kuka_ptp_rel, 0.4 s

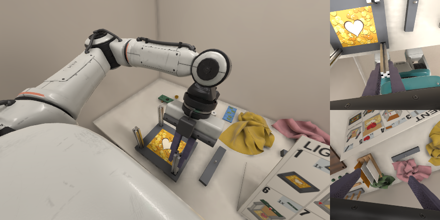R joints -26 136 32 80 -61 84 -132, 515 -423 328, 21 -14 -97, 55 83 0, 128. L joints 98 33 -87 121 119 -93 -90, 259 94 156, -34 0 -94, 0 -100 0, 19. Torso joints 318. Base. Head 36 45. Camera 136 48 490, 57 42 -71, 59 -81 0

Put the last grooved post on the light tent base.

R: PTP_REL {A1 -0.06, A2 0.04, A3 0.02, A4 -0.07, A5 0.02, A6 0.00, A7 -0.02}
L: PTP_REL {A1 -0.66, A2 -0.03, A3 -0.39, A4 0.14, A5 -0.86, A6 0.31, A7 -0.30}
L: GRIP(0.0)
